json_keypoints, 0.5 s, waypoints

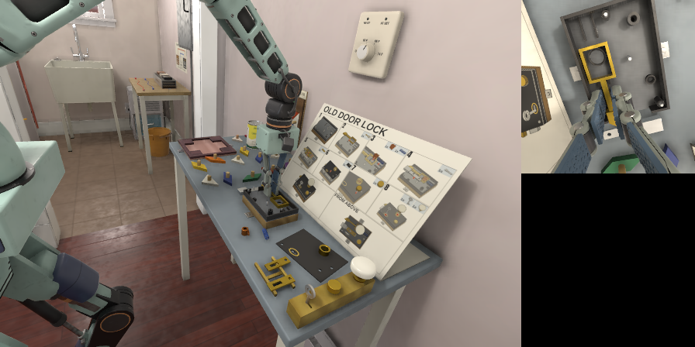R 592 99 47, 1 0 -100, -99 -15 -1, 11. Base. Camera 308 -491 429, 34 82 -46, 94 -34 9
{"arm": {"points": [590.9, 98.8, 166.6, 607.6, 101.0, 46.8, 576.5, 96.3, 46.5]}, "base": [0.0, 0.0, 0.000]}

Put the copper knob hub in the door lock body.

{"arm": {"points": [574.9, 83.0, 201.4, 590.7, 83.9, 81.4, 559.5, 80.8, 81.4]}}
